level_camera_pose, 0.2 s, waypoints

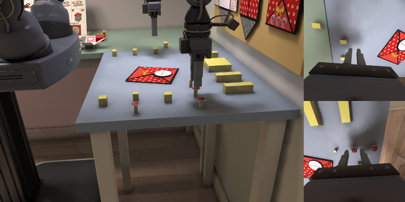R 110 260 677, 0 100 0, 6 0 -100, 35. L 3 211 1098, 0 100 0, 6 0 -100, 14. Camera 313, -2 43 90, 100 4 0
R528565419500600500506500400035 L501553525500600500506500400014

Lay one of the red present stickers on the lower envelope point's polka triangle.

R528569419500600500505500400035
